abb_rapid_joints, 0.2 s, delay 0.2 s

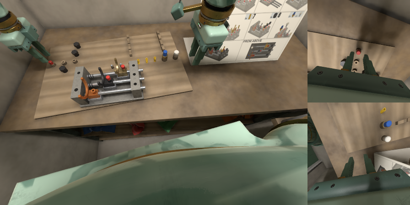R joints 120 56 -99 126 136 -107 20, 415 -223 968, 0 1 -100, 99 -11 0, 30. L joints 91 37 -68 60 116 -121 -35, 637 336 900, 0 0 -100, 99 -11 0, 29. Torso joints 242. Base. Camera 166 -15 1252, 39 -10 -91, -25 -97 0
T_ROB_R: MoveAbsJ [119.8,56.0,-98.9,126.3,135.5,-107.4,19.9], vmax, fine, tool0;
T_ROB_R: g_MoveTo 30.3;
T_ROB_L: MoveAbsJ [90.5,36.8,-68.1,59.6,116.0,-121.1,-34.7], vmax, fine, tool0;
T_ROB_L: g_MoveTo 28.5;
Set_torso [241.9];
Set_base [0.0,0.0,0.0];

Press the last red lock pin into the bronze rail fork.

T_ROB_L: MoveAbsJ [88.0,36.6,-67.6,59.2,113.0,-118.0,-36.8], vmax, fine, tool0;
Set_base [0.0,0.1,0.0];
